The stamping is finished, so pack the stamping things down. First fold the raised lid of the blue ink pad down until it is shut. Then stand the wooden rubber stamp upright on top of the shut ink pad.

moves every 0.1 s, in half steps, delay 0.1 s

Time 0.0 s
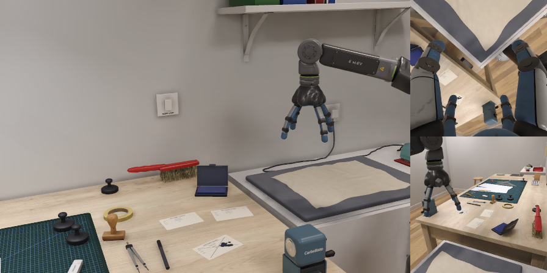C515 R583591581500600500536500407150t500414647i586500647m500586647r414500647e665557550

hold
R489502508504498502500
R470502518510494507500
R444506533518490514500
R423508547525486518500
R406510557530484520500
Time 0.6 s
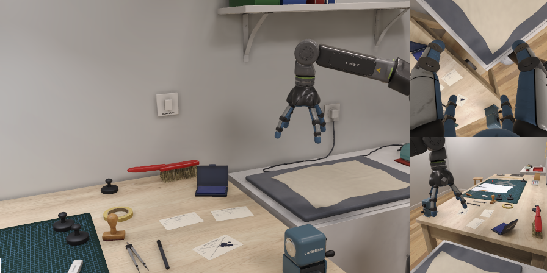C515 R577592585494600507540509409150t500414647i586500647m500586647r414500647e663558551

R400510565532482524500
R397510565534482525500
R396512567534480525500
R395510564534480525500
R396512567533480527500
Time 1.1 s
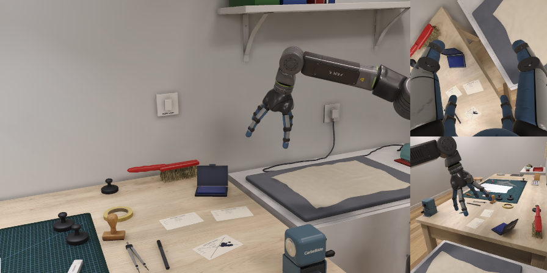C515 R554594600475592529548538421150t500414647i586500647m500586647r414500647e653562554

R394512566533482527500
R395512569534482525500
R394512566534482525500e458532511
R396512567534480525500
R397512565534480525500
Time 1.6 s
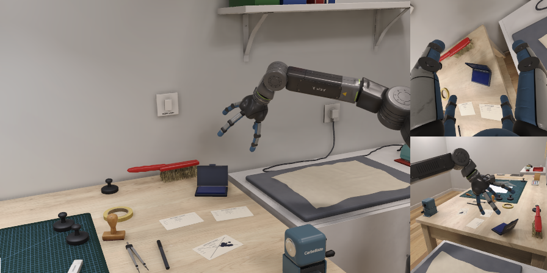C515 R529596615453576545549565441150t500414647i586500647m500586647r414500647e643570557

R399514566534482525500
R410512559531484523500
R427510547524486519500
R454506532516492513500
R475502516510496507500
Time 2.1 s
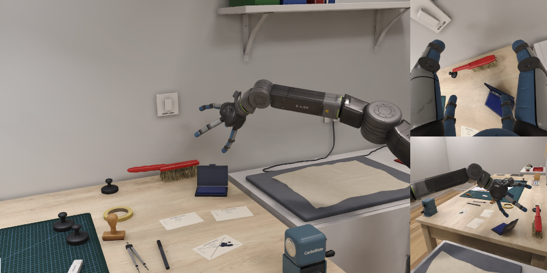C515 R508598628436556552543583464150t500414647i586500647m500586647r414500647e632581560

R493500505
hold
hold
R497504501
R483524507
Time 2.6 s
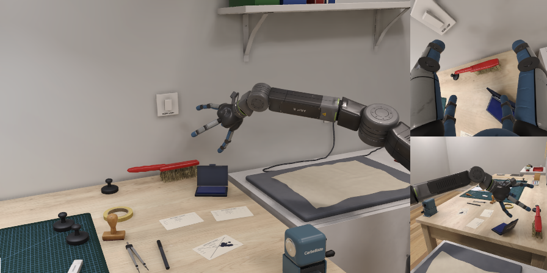C515 R507598629434553553541585467150t500414647i586500647m500586647r414500647e630583560

R468546513
R463566519
R470570522
R482560520
R492542514
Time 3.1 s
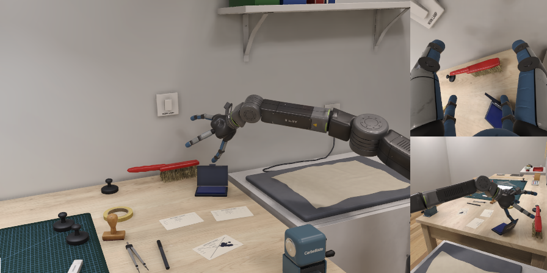C515 R500611633434553553542585467150t500414647i586500647m500586647r414500647e622591559

R498522499
R497510485
R496500466497500496500e505480496
R491496450493500492500e496476486
R486498441490500490500
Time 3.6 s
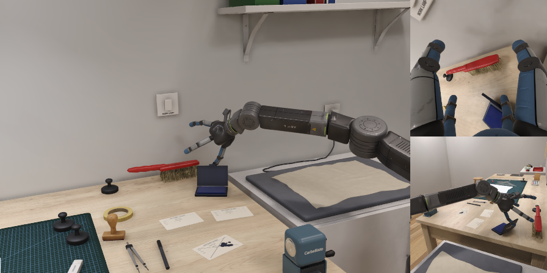C515 R499614630435554553542584466150t500414647i586500647m500585647r414500647e623591560

R483504439489500487500
R484514441489500487500
R483520443490500485500
R486530450488500484500
R484538453488500484500
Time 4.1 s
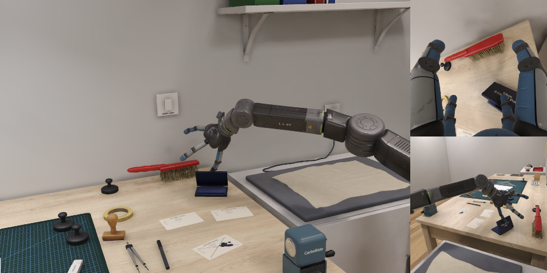C515 R496617617441565548550576459150t500414647i586500647m500586647r414500647e619589555

R488546462487500486500
R487550468489500487500
R491546479
R494540486497500494500
R499534493
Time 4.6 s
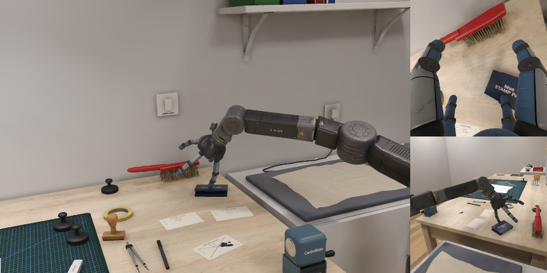C515 R493628609447574542557567454150t500414647i586500647m500585647r414500647e612593551

R500530496
R499526497
Rm499505498
Rm499508497
Rm498510497
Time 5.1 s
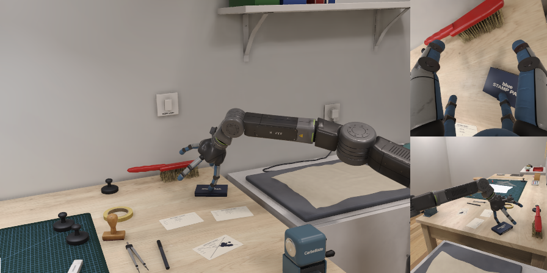C515 R494630608449576541559565453148t500414647i586500647m501578649r414500647e611594551

Rm498512496
R493512501t500503500i498500500m499506497r502500500
R489484492t500509500i492500500m499498498r508500500
R482452479t500512500i488500500m499494498r512500500
R479434464t500511500i489500500m499491499r511500500
R478442456503498504500t500508499i490500499m500490499r510500499
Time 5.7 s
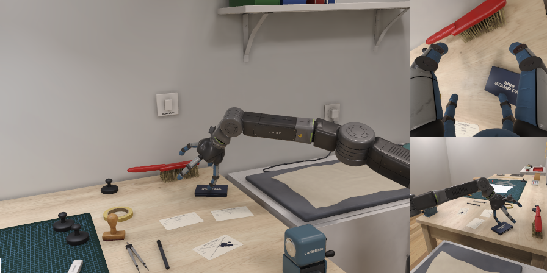C515 R492625605449575542559566453135t500424647i576500647m500575647r424500647e609592548

R477468454511490506500t500506500i489500500m500489500r511500500e511472497
R477488454520480506500t500505500i489500500m500489500r511500500e531470514
R476502442526474507500t500506500i488500500m500488500r512500500
R469510427526472507500t500507500i489500500m500489500r511500500
R464514415526470507500t500508500i489500500m500488500r511500500
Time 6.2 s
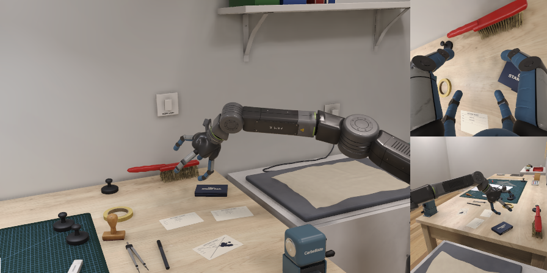C515 R487620594441568544561573469109t500434647i560500647m500559647r440500647e614586550

R460514409526470507500t500508500i488500500m500488500r512500500
R458514405528468508500t500509500i488500500m500488500r512500500
R456514404528468508500t500509500i488500500m500494500r512500500
R458514405528468508500t500509500i495500500m500495500r505500500e491490484
R459516406528470508500t500511500i495500500m500496500r505500500
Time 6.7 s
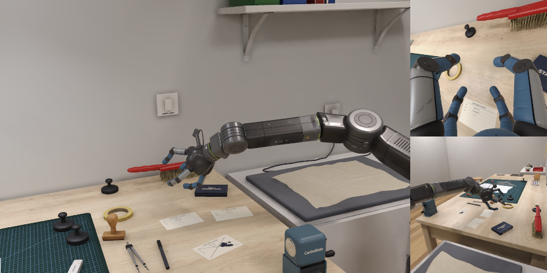C515 R478622575428556541560580497083t500446647i546500647m500545647r454500647e614584549

R459514406528470508500t500501500m500498500
R457516407528468508500t500508499i485500497m500486497r515500497
R457514407528468508500t500502500i499500500m500499500r501500500
R457516407528468508500t500505500
R459514408528470508500t500503500m500505501r494500501
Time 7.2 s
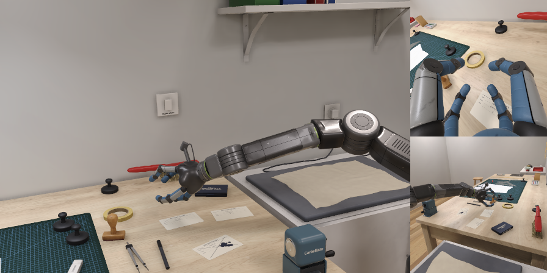C515 R467626551415542532551580532064t500456646i536500646m500537646r464500646e609585544

R459514408528470508500t500503500
R459514408527470510500e470522475
R458514412527470510500
R463512424523474508500
R471510439520480506500
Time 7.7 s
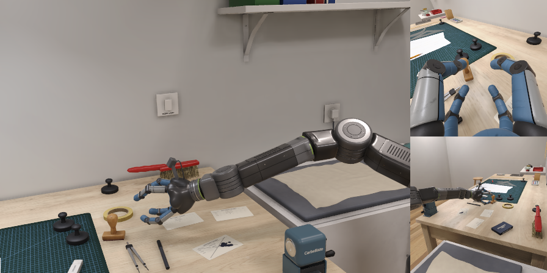C515 R457628530406530518535573559065t500459646i541500647m500541647r459500647e602590539

R485506465512488504500
R494502486
R499500497500498500500
hold
hold
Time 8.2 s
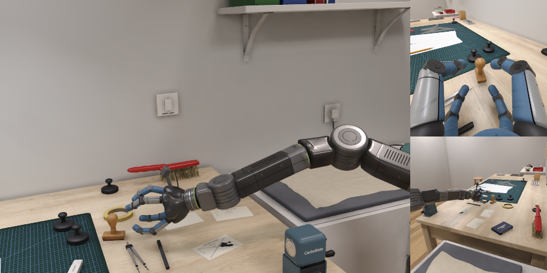C515 R454630523405527513529569566065t500459646i541500647m500541647r459500647e600592537

R485504503t500502500i497500500m500497500r503500500
R468510508501500503500t500505500i495500500m500495500r505500500
R451516510i494500500r505500500
R445518514500500504500t500505500i495500500m500495500r505500500
R442518512t500505500i495500500m500495500r505500500
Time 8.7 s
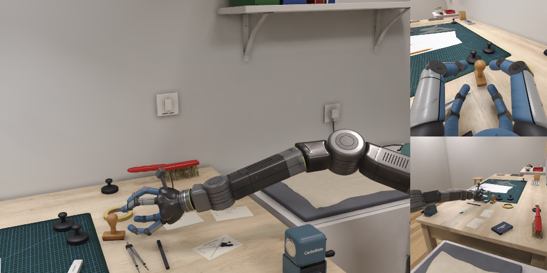C515 R448631525405527513528569566057t500464646i536500647m500536647r464500647e595598532

R445520514501502503500t500505500i495500500m500495500r505500500
R451514508t500505500i494500500m500495500r505500500
R460510506t500505500i494500500m500495500r505500500
R474504502t500505500i494500500m500495500r505500500
Rt500505500i494500500m500495500r505500500
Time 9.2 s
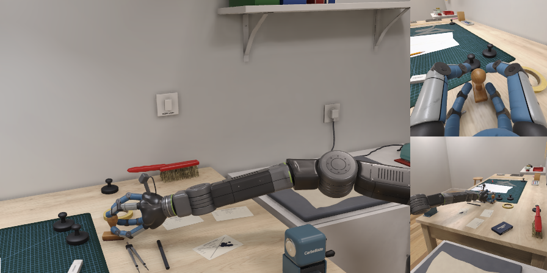C515 R437635527404525514528570566043t500471646i529500647m500530647r470500647e588608518

R497500501t500505500i494500500m500495500r505500500
Rt500505500i494500500m500495500r505500500
Rt500505500i494500500m500495500r505500500
Rt500505500i494500500m500499500r501500500
Rt500501500i498500499m500498499r502500499
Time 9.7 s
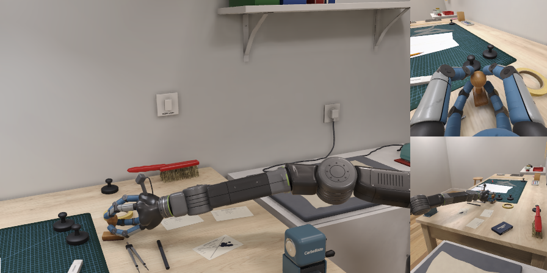C515 R436635527404525514528570566031t500478647i522500648m500525647r475500647e587608517

Rt500504498i491500496m500491496r510500496
Rt500508495i485500492m500483492r517500492
Ri486500493m500485494r516500493
Rt500508496
R500496500i486500494r515501494
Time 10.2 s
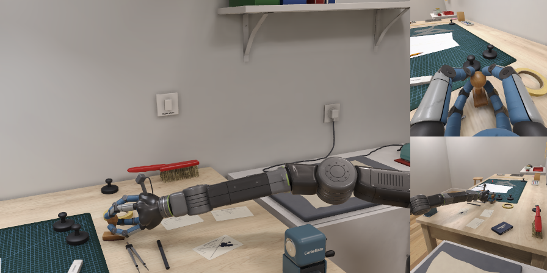C515 R436635527404525514528570566027t500479646i520500646m500523646r477499646e587608517

R501478503i486500493m499486494r516501493
R507454508t500508496
R524440527t500509496i485500493m499485494
R543442548500502500500m499485493r517501493
R565460573
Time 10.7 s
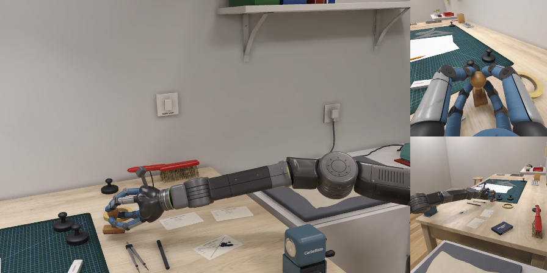C515 R439627530404525514528570566027t500480646i520500646m500523646r476499646e591600524

R579478585500504500500i484501492m499484493r518502492
R590490595t500510496i483501492m499483493
R590494595500504500500t500511495i482501491m499482492r520502491
R589496597500504500500e585470584
R589496597500504500500i482500491m498481491r520501490e584474572
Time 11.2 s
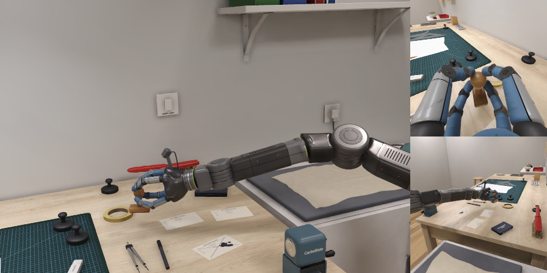C515 R455623548405525517530570565027t500480646i519500646m500523646r477500647e605592544

R589498597498504499500e585478566
R589498597498504499500
R588496594500504500500
R589496597500504500500
R589496597500504500500
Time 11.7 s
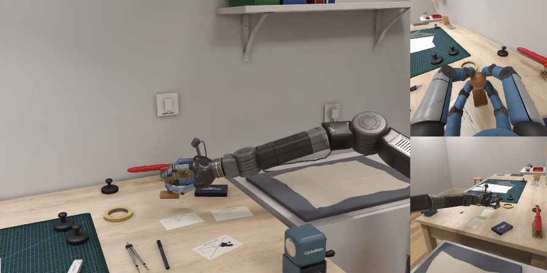C515 R477622572405525520532570564027t500480646i519500646m500523646r477499646e629588561

R588496599500504500500
R589496597500504500500
R587498596500504500500
R584498590500504500500
R573502580500504500500
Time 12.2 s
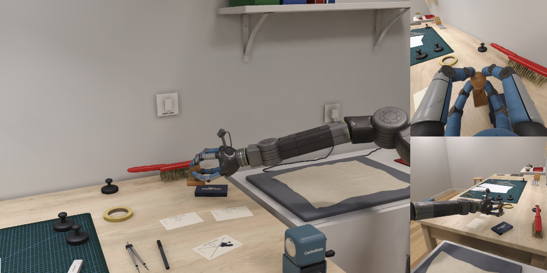C515 R496621592406525523534570563027t500480646i519500646m500523646r477499646e644587567

R551518557r520502490
R531532535
R513530514
hold
hold
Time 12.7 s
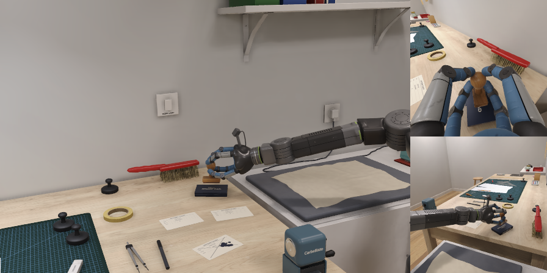C515 R507625604406525525535570562027t500480646i519500646m500523646r477500646e654590571

R499500502
hold
R500502500
R498512499
R498522499
